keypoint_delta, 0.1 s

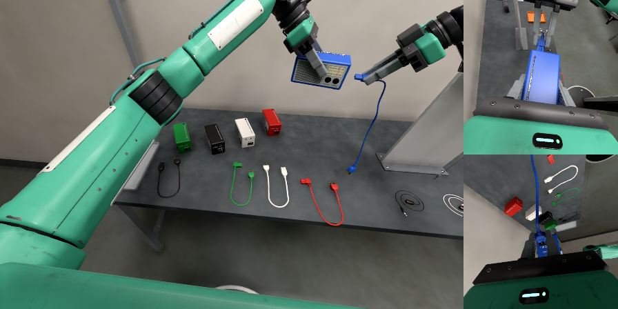R 352 223 472, -58 78 22, -36 0 -93, 21. L 238 209 505, 66 70 -26, -37 0 -93, 60. Camera 611, 0 74 67, 100 0 0

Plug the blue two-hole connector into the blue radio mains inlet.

R500500500492500481507500519 L500499500503500509495500490
